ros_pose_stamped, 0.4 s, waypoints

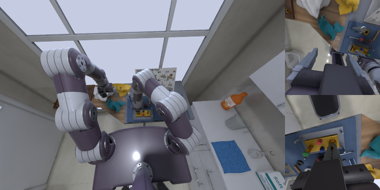R 361 4 104, 1 0 -100, 8 100 0, 8. L 430 216 289, 0 0 -100, 0 -100 0, 94. Base. Camera 12 -5 920, 54 -5 -84, -9 -100 0
right_pose: {position: {x: 0.3608, y: 0.0043, z: 0.1043}, orientation: {x: 0.042, y: 0.999, z: 0.002, w: 0.004}}
right_gripper: {position: 0.0083}
left_pose: {position: {x: 0.4300, y: 0.2163, z: 0.2885}, orientation: {x: 1.000, y: 0.000, z: -0.002, w: 0.002}}
left_gripper: {position: 0.0940}
base: {forward: 0.0000, left: 0.0000, turn_left: 0.000}

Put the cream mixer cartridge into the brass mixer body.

right_pose: {position: {x: 0.3609, y: 0.0051, z: 0.1035}, orientation: {x: 0.042, y: 0.999, z: 0.001, w: 0.004}}
right_gripper: {position: 0.0276}
left_pose: {position: {x: 0.4302, y: 0.2163, z: 0.2886}, orientation: {x: 1.000, y: 0.000, z: -0.003, w: 0.002}}
